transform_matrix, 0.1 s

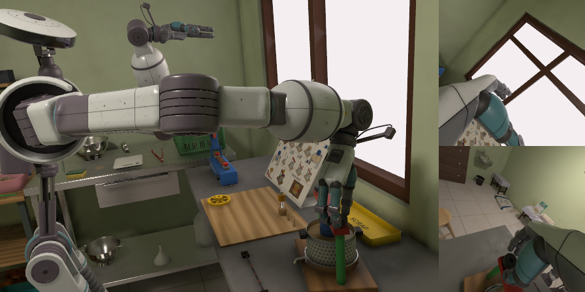R 641 -619 218, 1 0 -100, -93 -37 -1, 44, tips 21 25 154, 34 90 155, 10 89 155. L 610 95 721, 71 -68 -17, -69 -72 3, 119, tips 21 14 152, 30 -130 154, 6 -130 154. Base. Camera 109 -1245 631, 35 90 -26, 92 -38 -11
right matrix: 0.373 -0.928 0.008 0.641 -0.928 -0.373 -0.004 -0.619 0.006 -0.006 -1.000 0.218; gripper: 0.044; thumb: 0.021 0.025 0.154; index: 0.034 0.090 0.155; middle: 0.010 0.089 0.155
left matrix: 0.142 -0.692 0.708 0.610 -0.099 -0.722 -0.685 0.095 0.985 0.027 -0.171 0.721; gripper: 0.119; thumb: 0.021 0.014 0.152; index: 0.030 -0.130 0.154; middle: 0.006 -0.130 0.154
base: 0.000 0.000 0.000

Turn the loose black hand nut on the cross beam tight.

right matrix: 0.373 -0.928 0.008 0.641 -0.928 -0.373 -0.004 -0.619 0.006 -0.006 -1.000 0.219; gripper: 0.043; thumb: 0.021 0.026 0.154; middle: 0.009 0.089 0.155
left matrix: 0.142 -0.692 0.708 0.610 -0.099 -0.722 -0.685 0.095 0.985 0.027 -0.171 0.720; thumb: 0.021 0.013 0.152
